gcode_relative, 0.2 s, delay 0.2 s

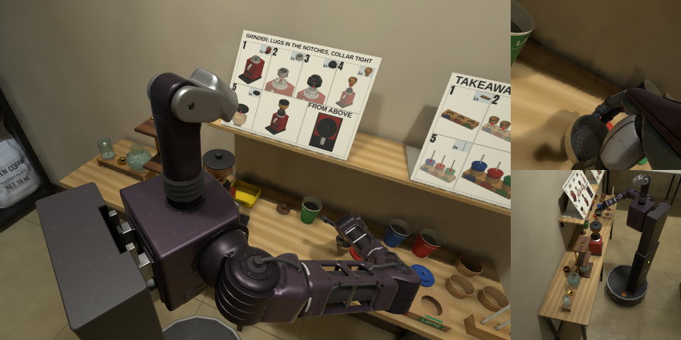R 591 -116 81, 1 0 -100, 100 6 1, 54, tips 12 6 105, 20 72 106, 5 72 105, -8 34 49, -18 34 44. Base. Camera -85 -310 867, 53 55 -64, 77 -63 10

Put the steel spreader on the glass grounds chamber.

G91 G1 X-33.6 Y-26.4 Z21.5 A0.0 B0.0 C2.7 S38.9
M100 (little) -0.3 0.9 -1.1
